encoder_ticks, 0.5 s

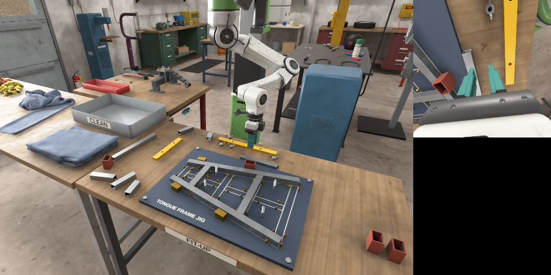R joints -130 66 132 143 137 87 67, 476 225 83, 0 0 -100, -100 0 0, 30. Torso joints 539. Base. Camera 1398 492 658, -76 -42 -50, -47 88 -1
564,2801,3545,3677,3606,3043,2812,30,539,0,0,2048

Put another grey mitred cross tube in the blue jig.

581,2799,3525,3650,3590,3033,2822,40,539,0,0,2048
